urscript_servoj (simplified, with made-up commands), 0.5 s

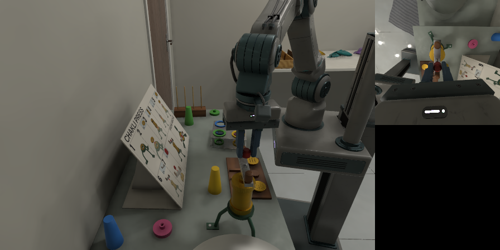R joints -51 31 24 80 -13 73 -32, 284 514 271, 0 0 -100, 95 30 0, 21. Torso joints 525. Base. Camera 291 984 607, 24 -83 -50, -97 -25 -4
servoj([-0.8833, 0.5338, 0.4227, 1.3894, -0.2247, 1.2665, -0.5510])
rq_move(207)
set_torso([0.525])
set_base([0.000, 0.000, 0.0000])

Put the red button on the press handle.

servoj([-0.8855, 0.5542, 0.4175, 1.4385, -0.2352, 1.1991, -0.5394])
rq_move(255)
set_base([0.000, 0.000, -0.0002])
